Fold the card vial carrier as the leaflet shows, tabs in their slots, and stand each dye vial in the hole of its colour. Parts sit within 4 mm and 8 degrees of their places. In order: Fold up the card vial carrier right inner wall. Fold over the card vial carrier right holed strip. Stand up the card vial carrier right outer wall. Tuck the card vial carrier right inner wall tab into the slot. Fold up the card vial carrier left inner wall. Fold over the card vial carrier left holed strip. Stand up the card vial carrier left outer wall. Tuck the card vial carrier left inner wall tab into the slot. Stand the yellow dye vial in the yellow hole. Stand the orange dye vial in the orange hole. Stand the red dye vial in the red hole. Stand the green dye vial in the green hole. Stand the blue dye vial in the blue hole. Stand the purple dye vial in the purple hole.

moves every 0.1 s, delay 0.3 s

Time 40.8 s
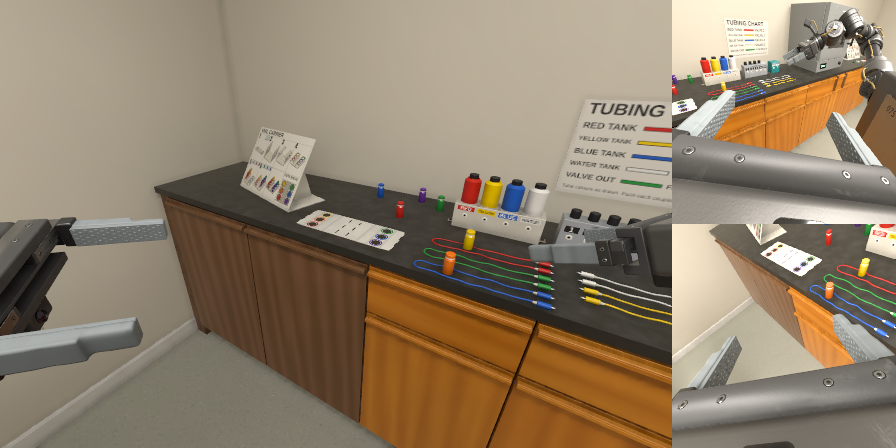C528 R574555335461550578591504542110e650530245 L461541302595507529528516405110e350578265 E492526

hold
R500498500 L500498500
R500494500e500494500 L500494500e500494500
R500489500e500488500 L500489500e500489500
R500483500e500483501 L500483499e500483499
R500478499e500479500 L500478499e500479500
R500473499e499475499 L500473500e500474501
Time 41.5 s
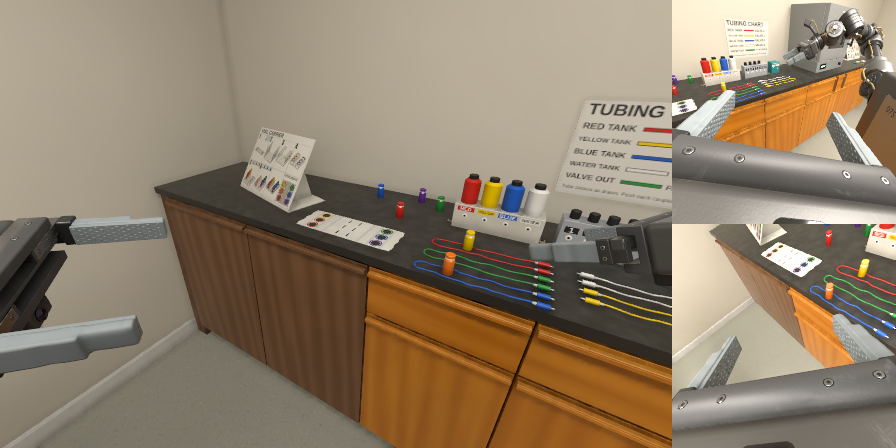C528 R574555335461550578591504542110e650531245 L461541302595507529528516405110e350578265 E492526

R500472500e499473498 L500472500e501474502
R500474500e499475499 L500474500e500475501
R500477500e500477500 L500477500e500477500
R500478500e500478500 L500478500e500478500
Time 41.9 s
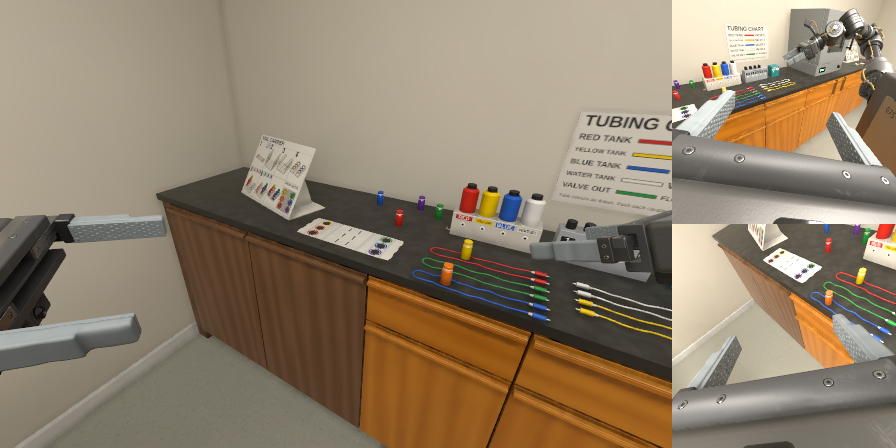C528 R574554335461550578591504542110e650531245 L461540302595507529528516405110e350578265 E492526

R500477500e500478500 L500478500e500478500
R500479500e500479500 L500479500e500479500
R500479500e500479500 L500478500e500479500
R500480500e500479500 L500479500e500479500
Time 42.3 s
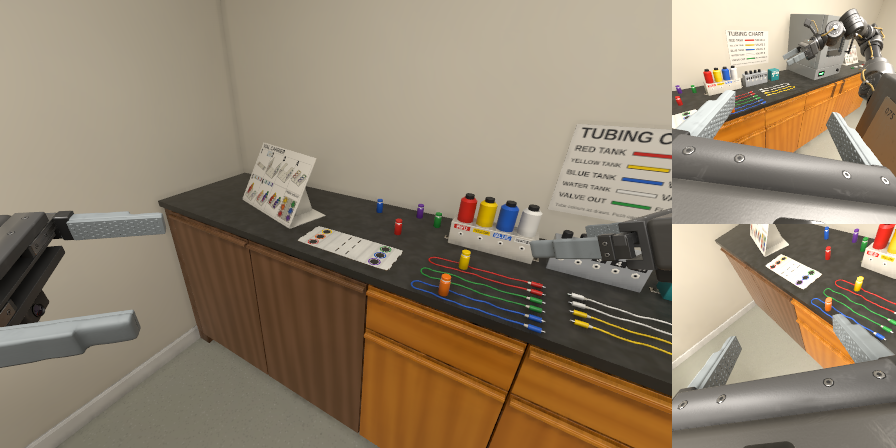C528 R574553335461550578591504542110e650530245 L461540302595507529528516405110e350578266 E492526

R500478500e500478500 L500479500e500479500
R500479500e500479500 L500480500e500479499
R500478500e500479500 L500478500e500479500
R500480500e500480501 L500479500e500479500
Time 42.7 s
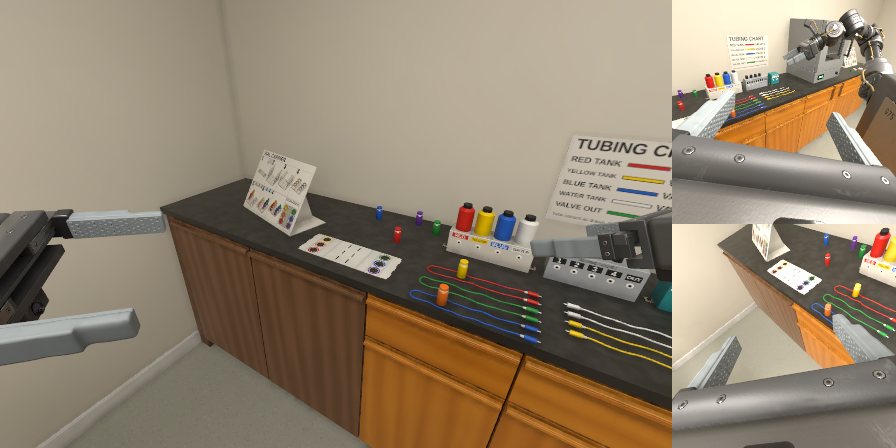C528 R574553335461550578591504542110e650530245 L461540302595507529528516405110e350578266 E492526

R500479500e500479500 L500479499e500479500
R500479500e500479500 L500479499e500479499
R500479500e500479500 L500479500e500479500
R500479499e500480500 L500479500e500479500
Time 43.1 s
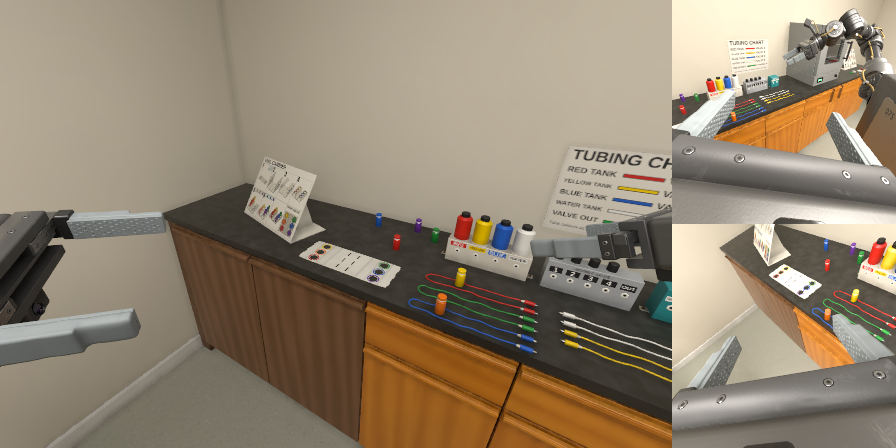C528 R574553335461550578591504542110e650530245 L461540302595507529528516405110e350578266 E492526

R500482500e501482501 L500482500e500482499
R500487500e502485503 L500487500e499485497
R500494500 L500494500
L500498500
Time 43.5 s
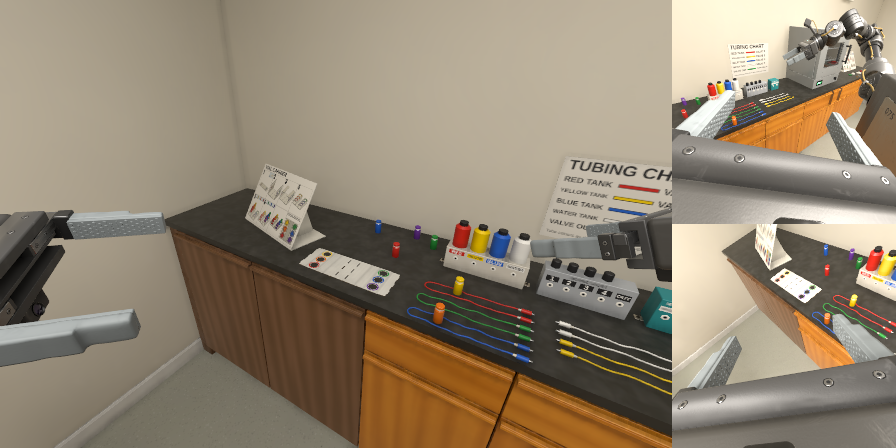C528 R574553335461550578591504542110e650530245 L461540302595507529528516405110e350578266 E492526

hold
hold
hold
hold
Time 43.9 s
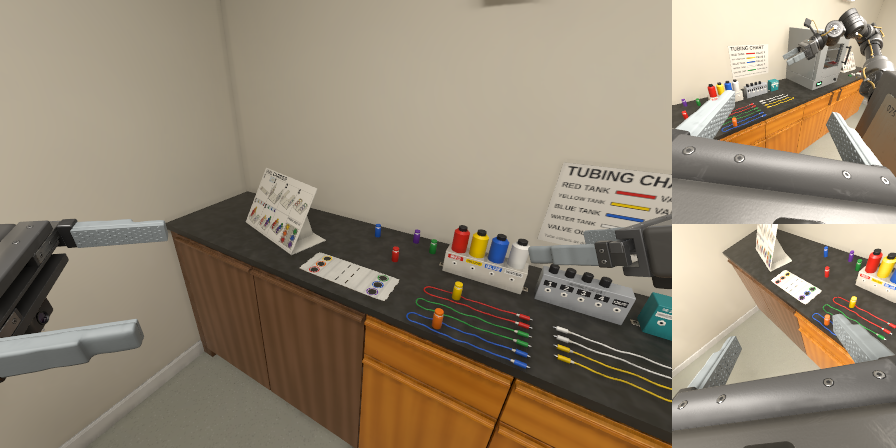C528 R574555335461550578591504542110e650530246 L461542302595507529528516405110e350578265 E492526

B506500505
B516500513
B527501522
R497502507 B537501530
L497502507 B547502537
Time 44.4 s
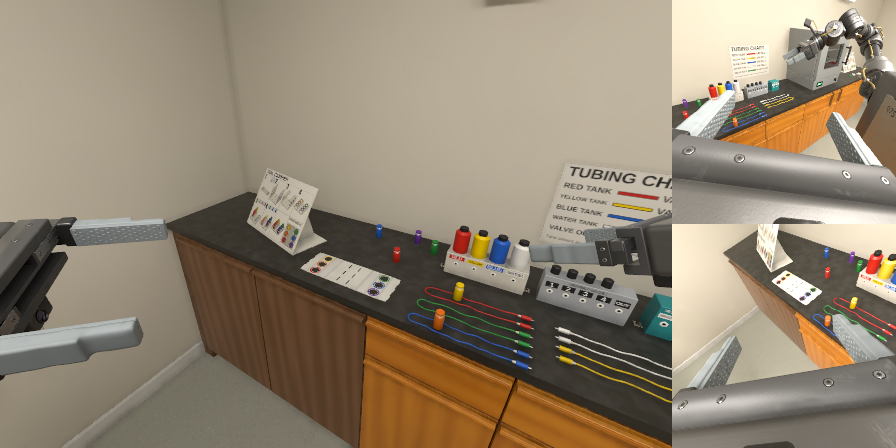C527 R574555335461549578591504542110e650530245 L461541302595507529528517405110e350578266 E492526

R497501506 L497501505 B555502543
B560503548
B565503552
B570503556
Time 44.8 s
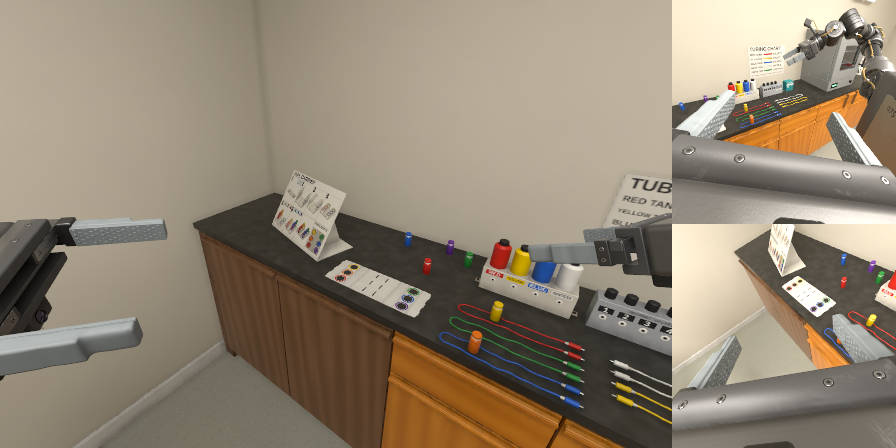C527 R573555335461550578591504542110e651530240 L461541302595507530528517405110e351578265 E492526

B570503555
R498500502 L498501502 B571504557
B568504555
B564503550
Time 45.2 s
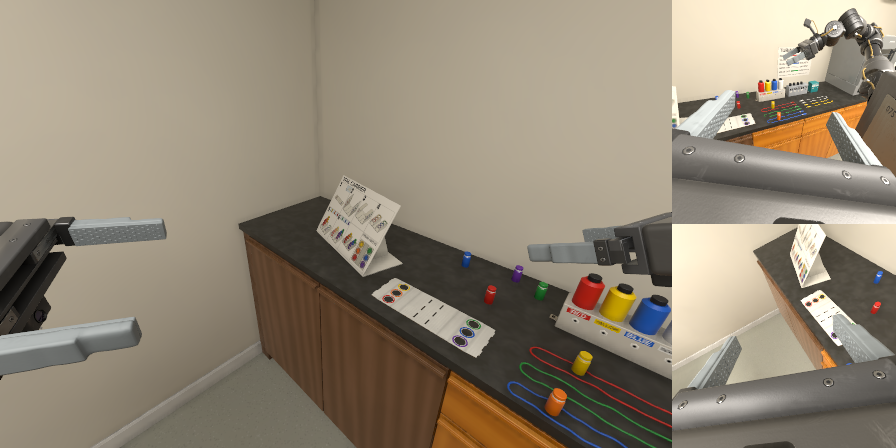C527 R573555335461550578591504542110e651530239 L461541302595507529528517405110e351578265 E492526

B557503544
B551502540
R501499496 B541502533
R502499496 B532501525
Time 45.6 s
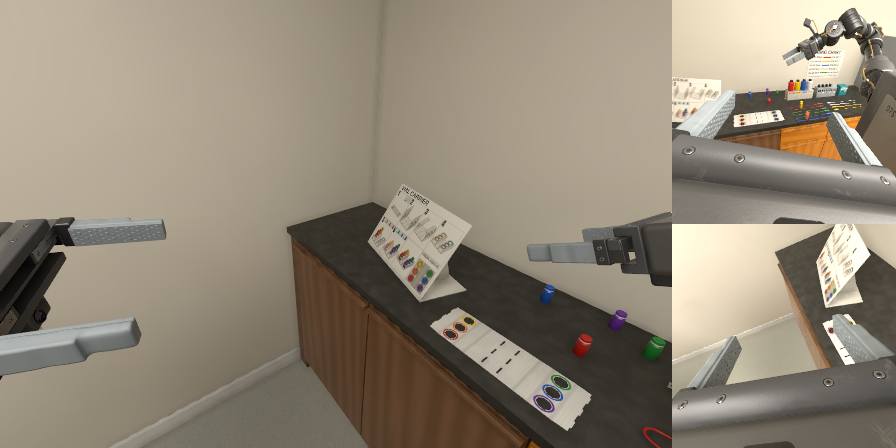C528 R573555335461550577591504542110e651529239 L461542301595507529528516405110e351578262 E492526

B522501518
R502498496 L502499497 B511501507
B505500500
B505500491
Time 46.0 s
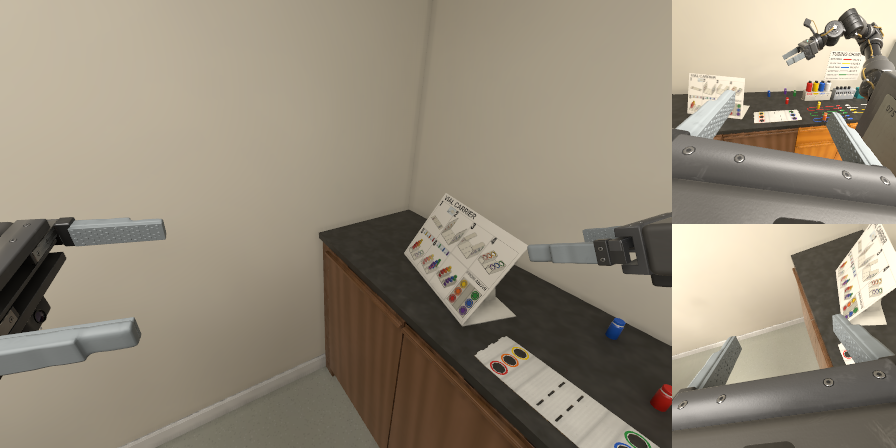C528 R574555335462550578591504542110e651529243 L461542301595507529528516405110e350578263 E492526

B510500482
L500500502 B516500472
R500502505e499497497 B521500463
R500502505e499496496 L500501506 B526499453
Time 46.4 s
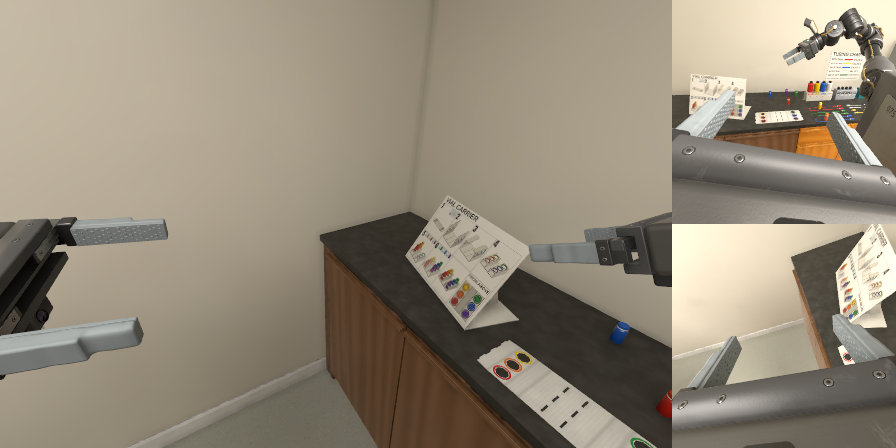C527 R574555335461550578591504542110e650530247 L461541302595507529528517405110e350578265 E492526

Re499497496 B530499445
B534498438
B537498432
R502500500 B540497426
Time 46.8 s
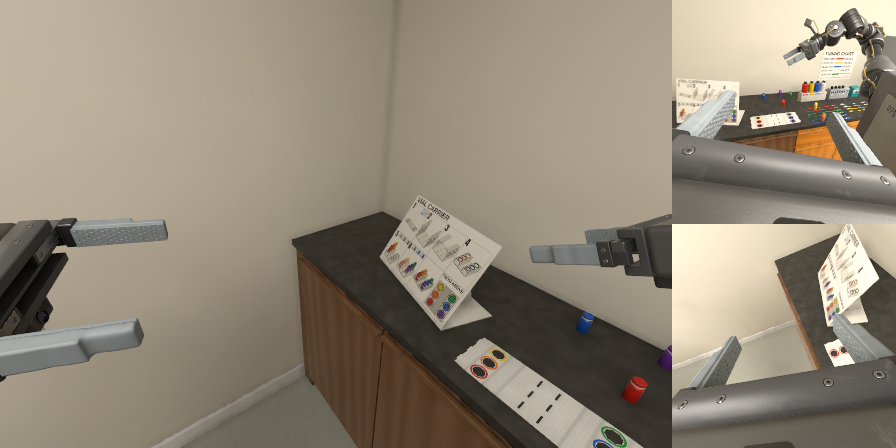C528 R574555335462550578591504542110e650529245 L461542302595507529528516405110e350578260 E492526

Re499497497 B543497422
B546497418
L502500501 B548496416
L502500500 B549496412
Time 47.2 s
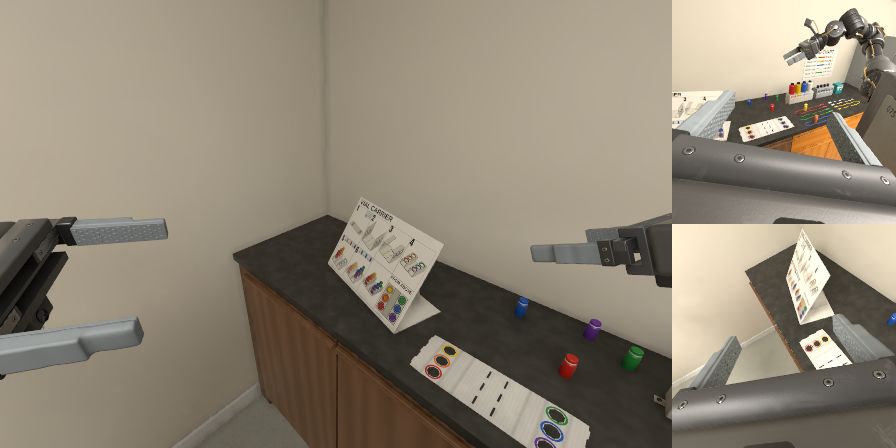C527 R574555334461550578591504542110e650529246 L461541302595507529528517405110e349578259 E492526

B549496413
B549496414
B548496415
B547496416
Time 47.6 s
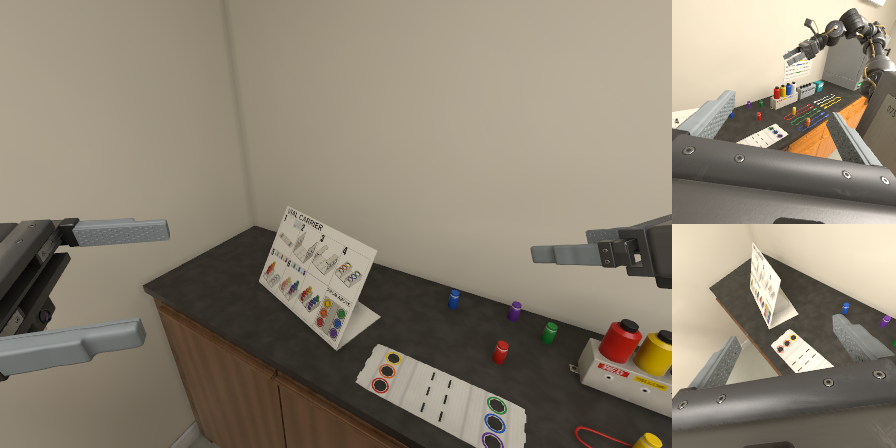C528 R574555334461550578591504542110e650528245 L461542302595507529528516405110e350578258 E492526

B546496420
B543496425
B540497432
R501500499 B537497437
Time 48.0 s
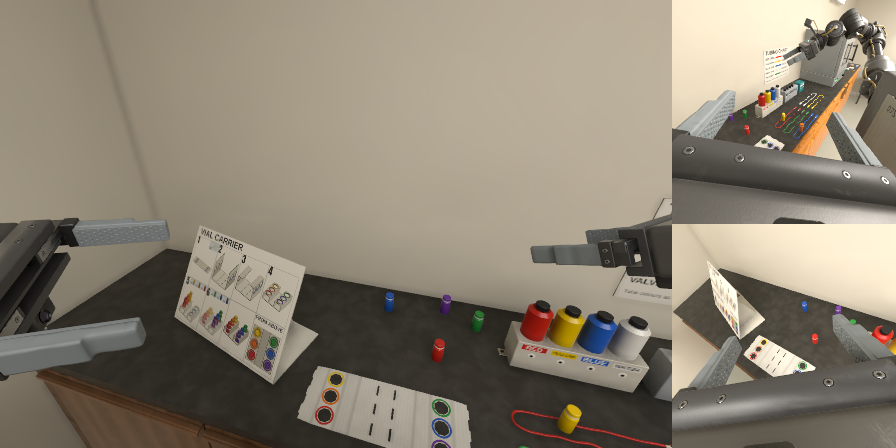C528 R574555334461550578591504542110e650528245 L461542302595507529528516405110e349578258 E492526

B532497445
B528498451
Re500502502 B524498461
R499499498 L499499497 B520498469
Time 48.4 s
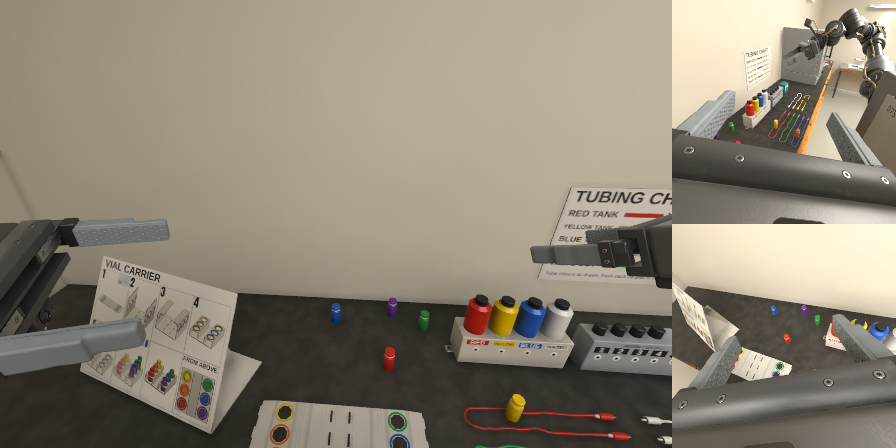C528 R574555334461550578591504542110e649528244 L461542302595507529528516405110e349578259 E492526

Re501503504 B514499476
B509499485
R498500499e501504506 L499500498
hold
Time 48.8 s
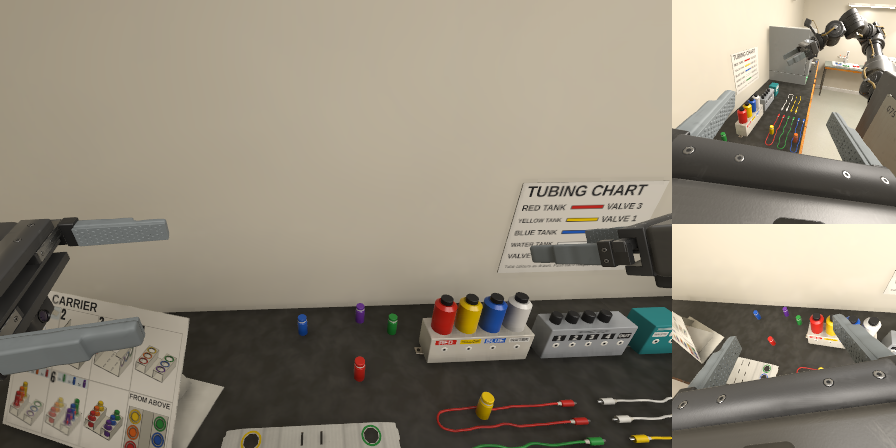C528 R574555334461550578591504542110e650529244 L461541302595507529528516405110e350578263 E492526

L499499497
hold
hold
R501500501
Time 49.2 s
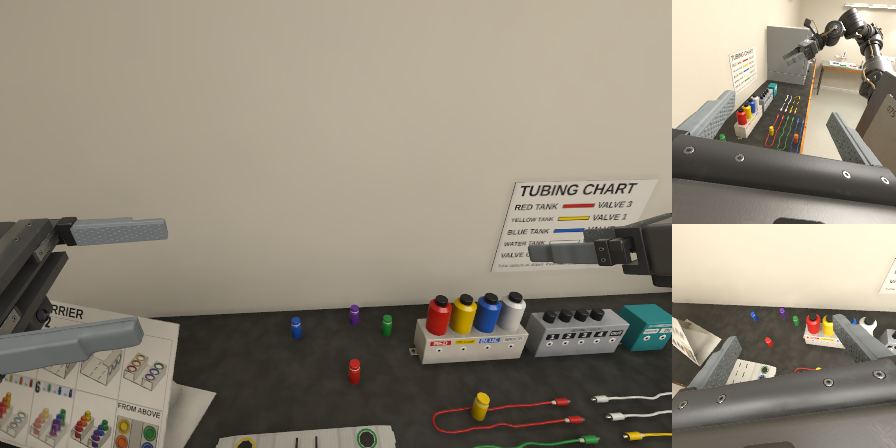C528 R574555335461550578591504542110e650530246 L461541302595507529528516405110e350578265 E492526

hold
hold
hold
B500500500
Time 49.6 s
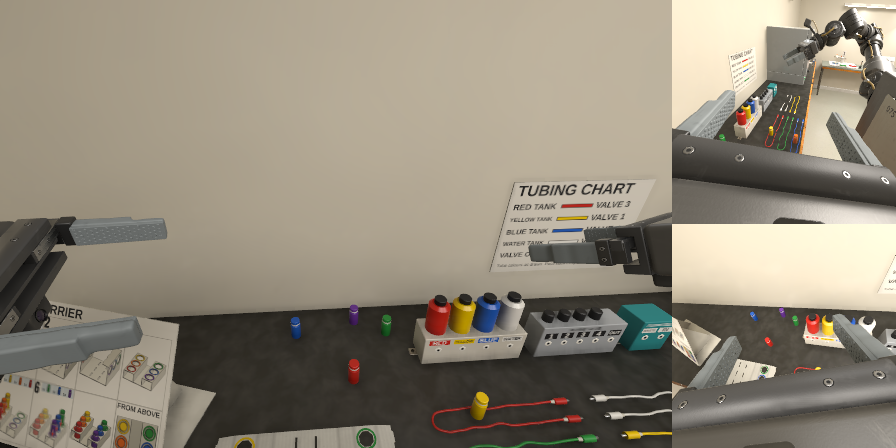C528 R574555335461550578591504542110e650530245 L461541302595507529528516405110e350578265 E492526

R500501500
R502503502499501502500
R504507503498502504500
R506510504497503506500e504512502
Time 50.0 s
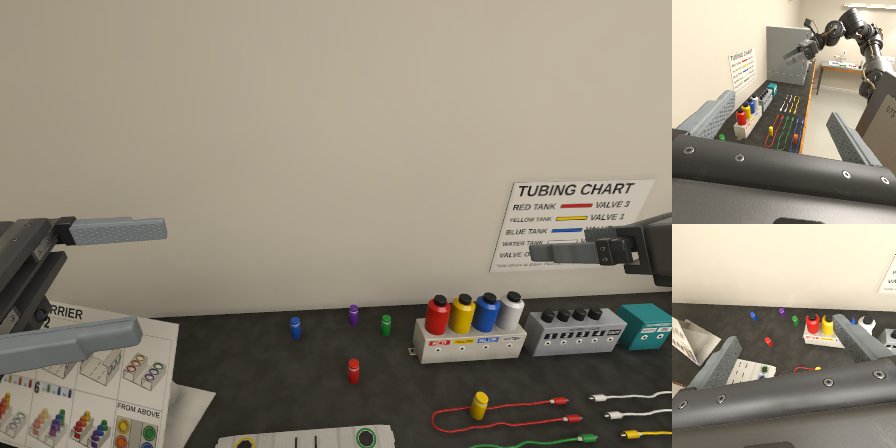C528 R574555335461550578591504542110e650530246 L461541302595507529528516405110e350578265 E492526

R508515505495505507500
R509519506494506509500
R507523507493506510500e508526509
R506528508492506511500e507528510
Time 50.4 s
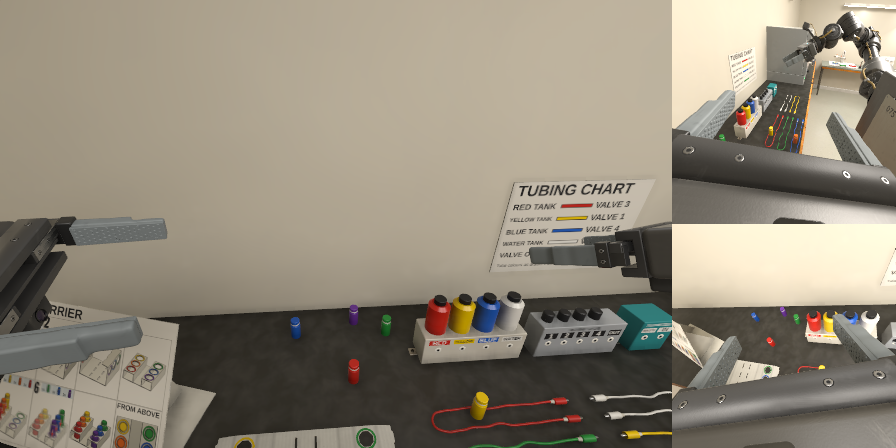C528 R576558336461550577591511539110e652534246 L461541302595507529528516405110e350578265 E492526

R503534508490506512500e506529512
R499537508489506513500e505534517
R494542508488506514500e503537520
R488545507487505513500e500537524
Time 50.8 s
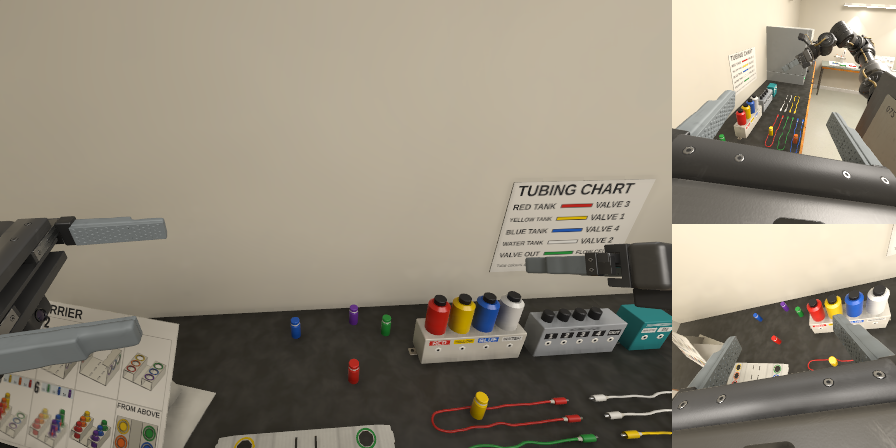C528 R578568339460552575591529529110e654543250 L461541302595507529528516405110e350578265 E492526

R482548505485504512500e497539527
R475551503484503512500e494539534
R468551501484502510500e489535537
R461550498484500508500e486533540
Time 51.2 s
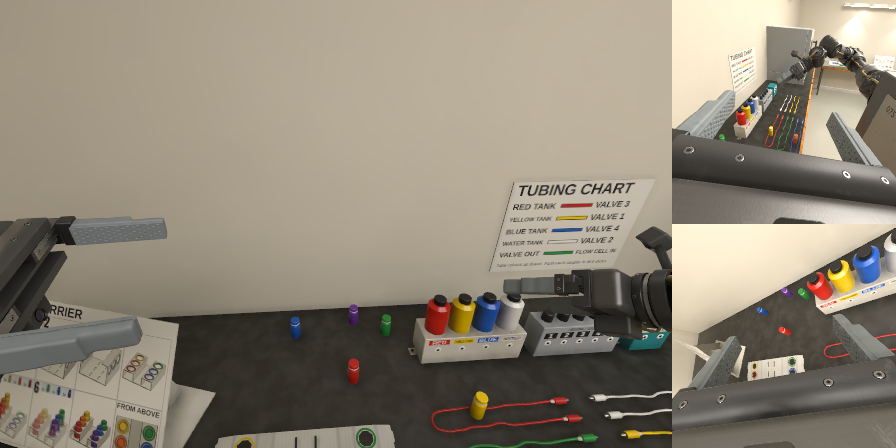C528 R575586342454557569585550515110e655558258 L461541302595507529528516405110e350578265 E492526

R457550495483499506500e479530545
R454549491483498503500e476526547
R453547486485496500500e472520547
R453546482486495498500e468516547
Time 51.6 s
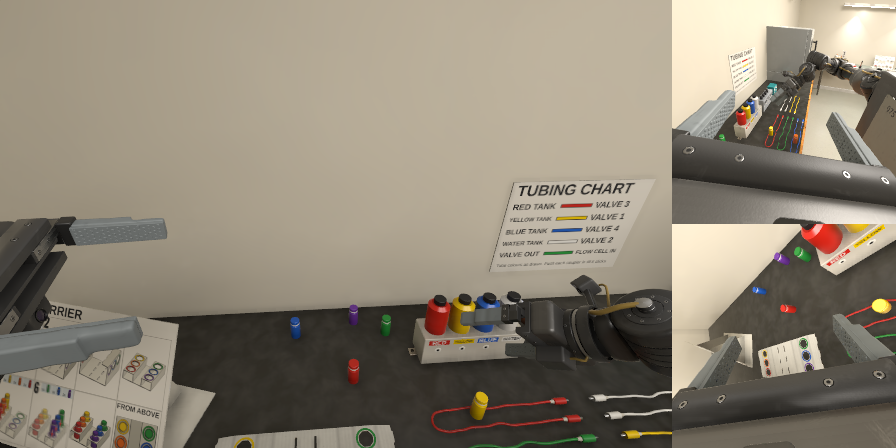C528 R561607342447564555577563501110e651573273 L461541302595507529528516405110e350578265 E492526

R456544479487495495500e465509548
R461541478488494492500e461504548
R468539477490494490500e459498545
R475536478493494488500e460495541
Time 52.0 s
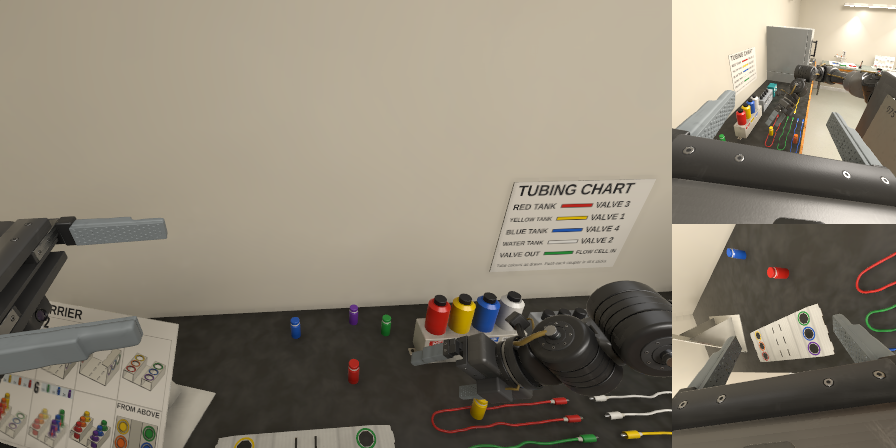C528 R542627337445574538578562491110e640582292 L461541302595507529528516405110e350578265 E492526

R484534480495494486500e458489538
R491530483497494485500e457485535
R499527488499494484500e459481531
R505523492501495483500e457480528
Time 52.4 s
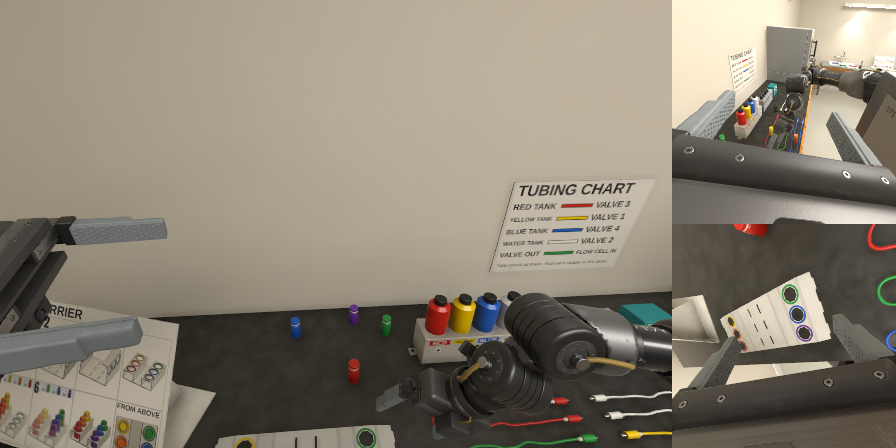C528 R529642328454586523587549491110e624582310 L461541302595507529528516405110e350578265 E492526

R511519497503495483500e459478523
R515516501504496484500e463477519
R518512505505497485500e467477516
R519508507506497486500e469479514
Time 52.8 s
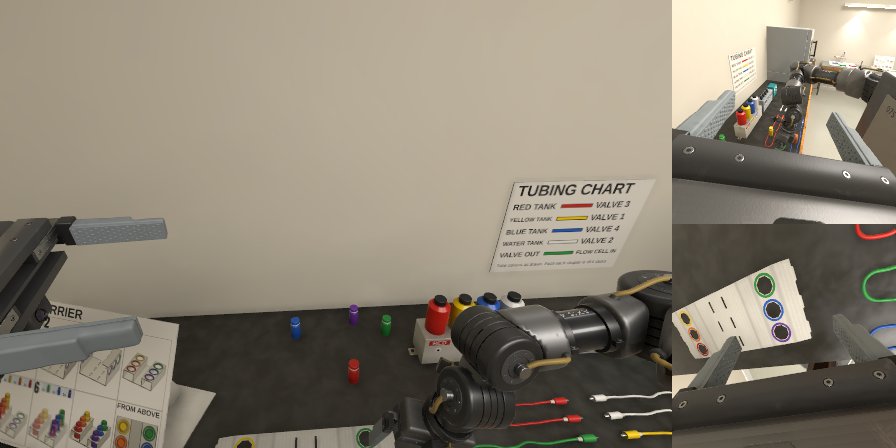C528 R529653323473594520596528497110e608576323 L461541302595507529528516405110e350578265 E492526

R519504509506497487500e471480511
R517501510506498489500e474481508
R516500510505498490500e478485506
R513499509504499492500e483488504
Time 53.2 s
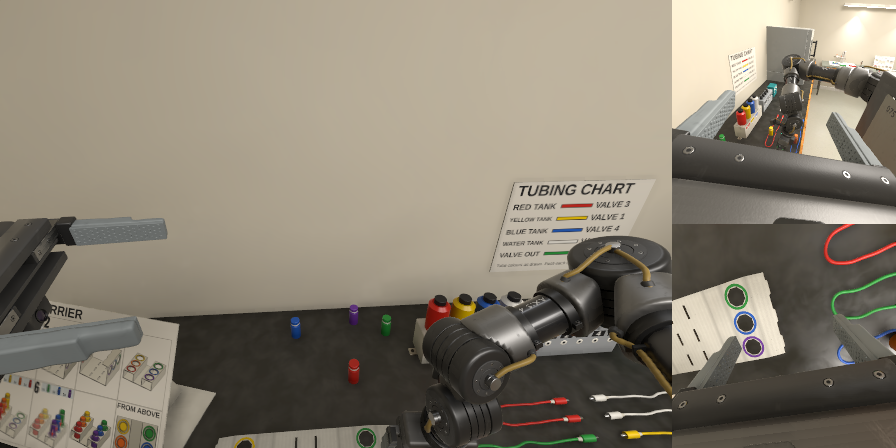C528 R537658326492596526600507504110e594567330 L461541302595507529528516405110e350578265 E492526

R511499507503499494500e487492503
R508499505503500496500e489492502
R504499503e494496501
R501499501
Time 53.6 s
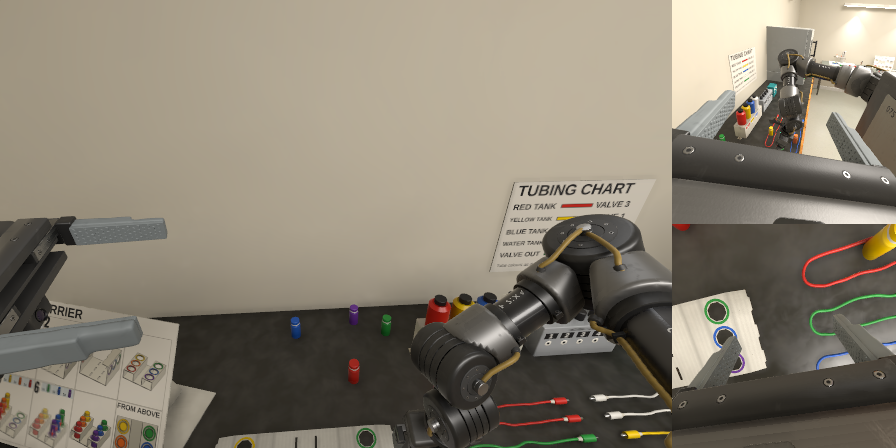C528 R543658330504594533600494506110e585560332 L461541302595507529528516405110e350578265 E492526

hold
hold
R500507500500499500462 L505500510498499501460
R500514500 L510501522495497501460
R501520500 L516501535492495501460
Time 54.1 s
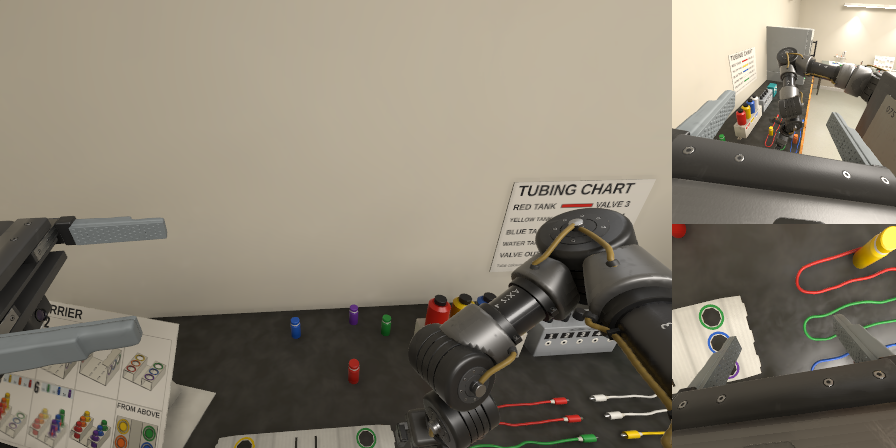C528 R544657331506594535599491506110e583558333 L461541302595507529528516405110e350578265 E492526

R501521500500500500500 L520503544490493502460
R501519501 L522510547489493503460
R501516500 L520520544488492503460
R500509499 L515531533487491502460
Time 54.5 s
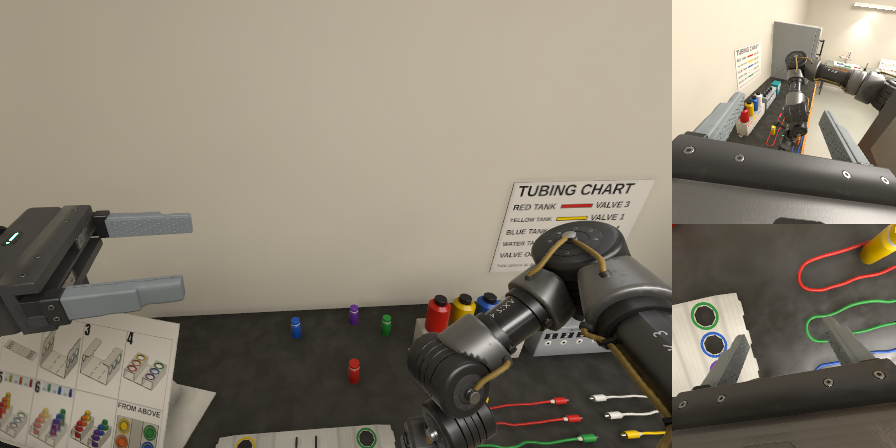C528 R544663331506594535599491507082e583563333 L465541312594511533532509406083e355576273 E492526

L510538522486491502460
R499500499 L505543514485490503467
L502545509484489503500
L502550505484489503500
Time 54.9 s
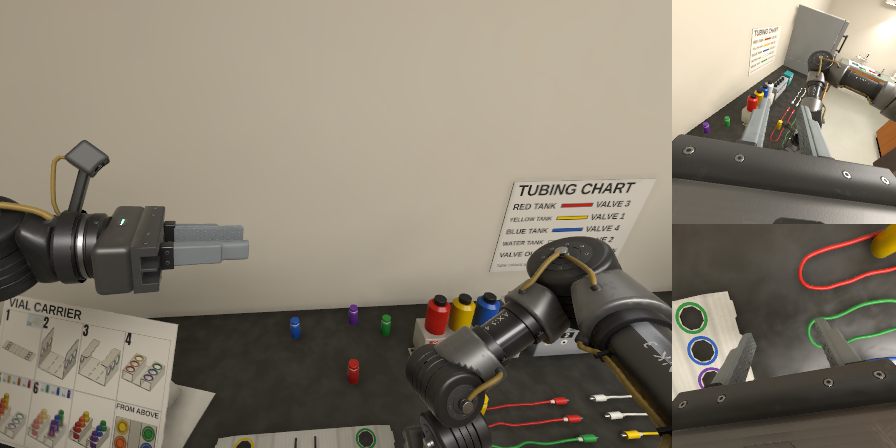C528 R544669330506594535599491507072e583569333 L473551328589521540542494410026e364574286 E492526

L502554503484490503500
L501557500484490504500
L499556498485490504500
L499557497485491503500
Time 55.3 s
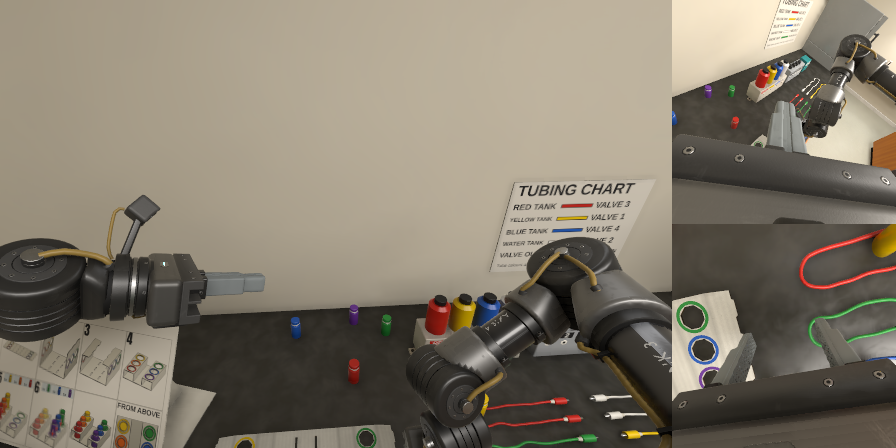C528 R544669331506594535599491507072e584569333 L475571331582534546555477420000e367578288 E492526

L498558497485491503500
L499558497485491503500
L499557497486491503500
L500557497486491503500
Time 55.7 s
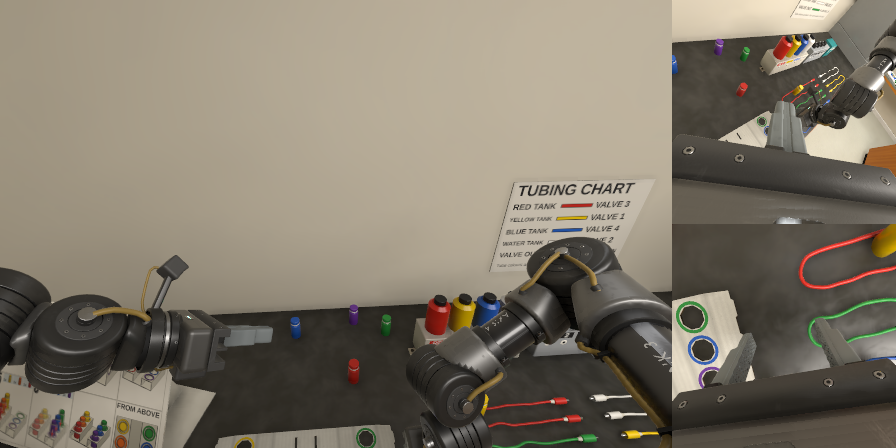C528 R544669331506594535599491507072e584569333 L474594331574548548566463435000e369586288 E492526

L499557496485491503500
L499556496485491503500
L499556496486491503500
L499557496486490503500e510521496
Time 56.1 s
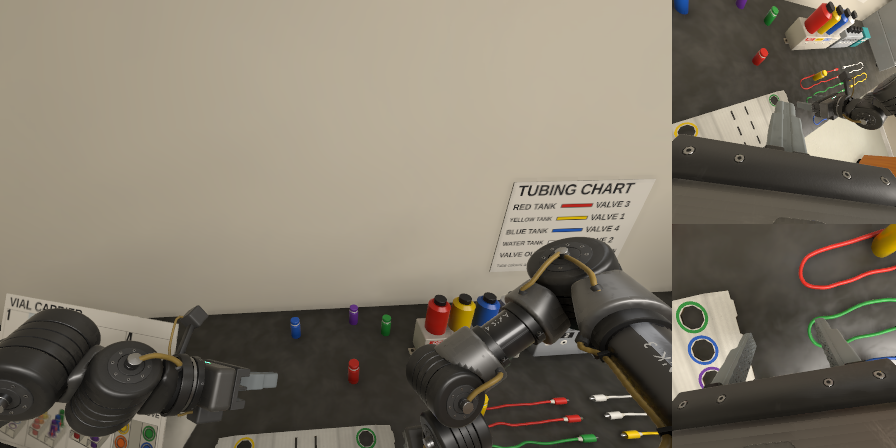C528 R544669331506594535599491507072e584569333 L474618330565560546575455452000e372597287 E492526

L499557496485490503500e511520496
L499551497487492503500
L499546497490494502500
L499542498
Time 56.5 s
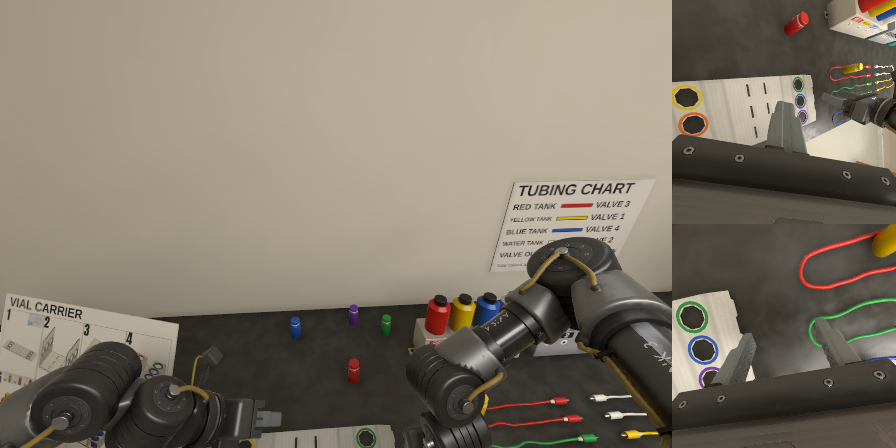C528 R544669331506594535599491507072e584569333 L474642328557572540582450473000e377607285 E492526

L499539498
L499534498
L500527499
L500515500
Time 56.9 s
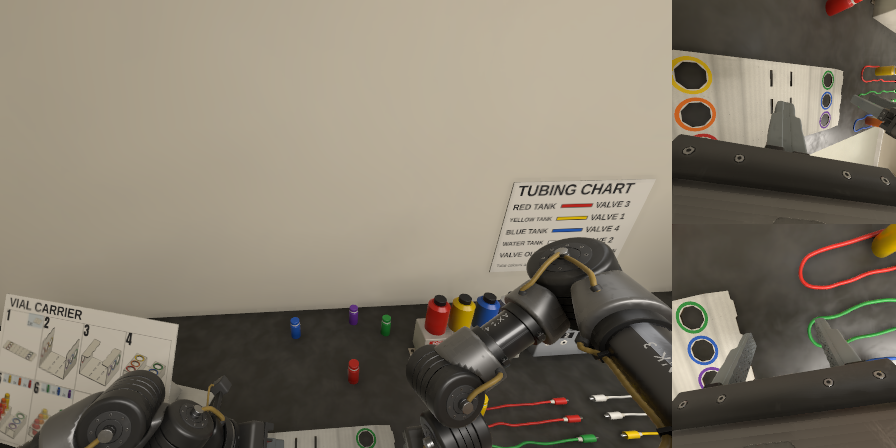C528 R544669330506594535599491507072e583569333 L473661327553578535585449485000e380616282 E492526

hold
hold
hold
hold
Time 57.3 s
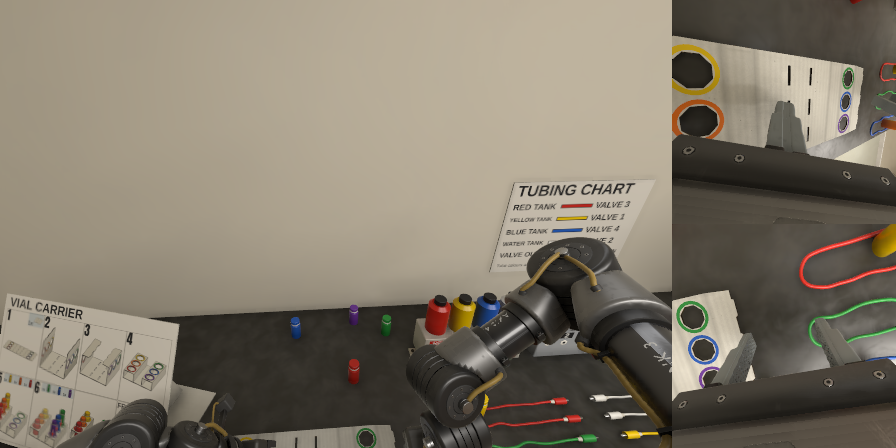C528 R544669331506594535599491507072e584569333 L473670327553577535585449485000e381623276 E492526

hold
E500509
E502533
E503565
E505593
L500500500 E505601
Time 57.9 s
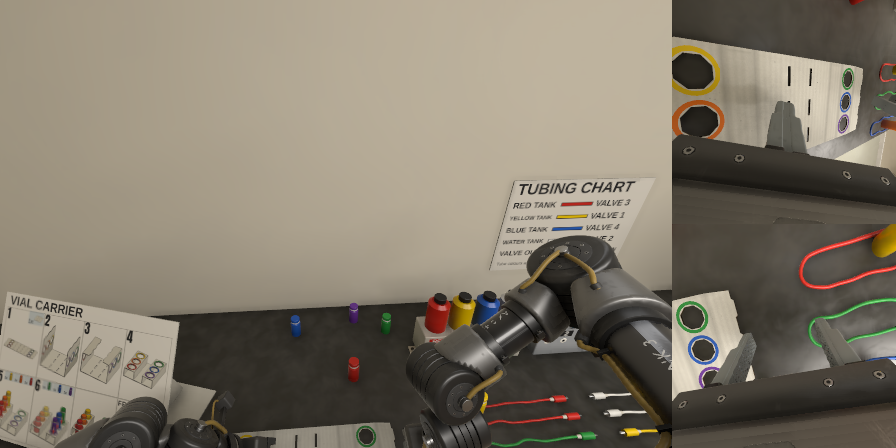C528 R544669331506594535599491507072e584569333 L473670327553577535585449485000e381622276 E492527

E505587
E503556
hold
hold
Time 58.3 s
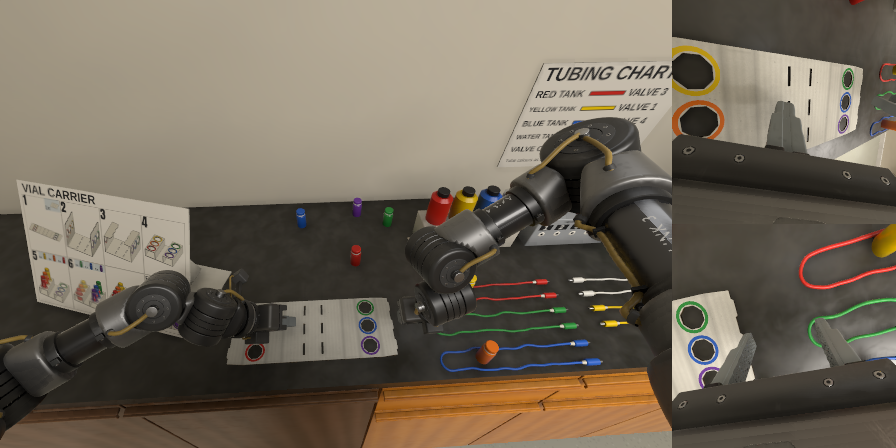C549 R547660331507594535600491504072e586561333 L476661329553577534584449483000e382614280 E493548

hold
hold
hold
hold
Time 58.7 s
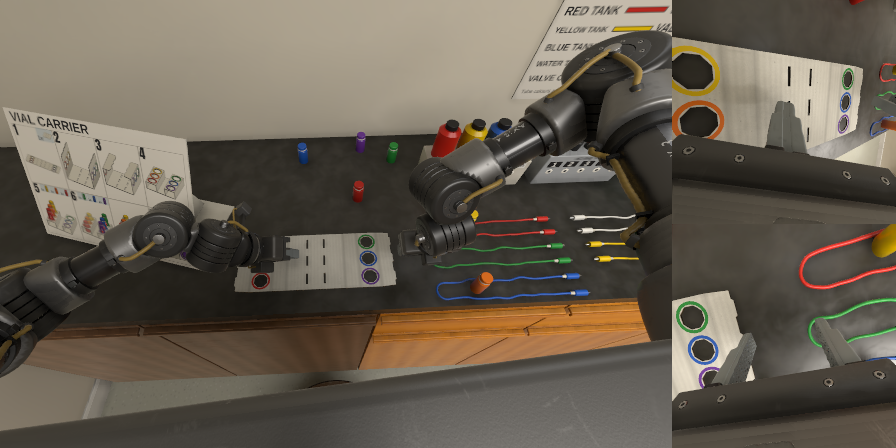C557 R548657332507594535600491503072e587558333 L476658331554577533584449482000e382611282 E493556

R498506501 L500506501
R496513502 L499513501499499501500
R496515501 L499518501
R498511500 L500517501500500500500
R497506500 L499513500
R495503501 L499512500
